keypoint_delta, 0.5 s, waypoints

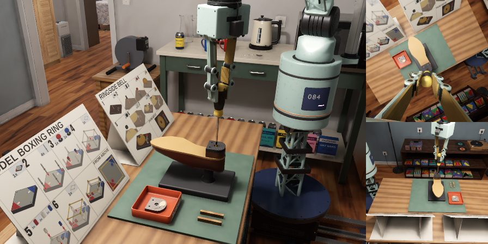R 108 341 912, 0 100 0, 80 0 60, 32. Base. Camera 1505, 0 43 90, 100 -1 0

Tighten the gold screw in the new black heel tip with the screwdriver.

R500503501521500534478500465 B500500500
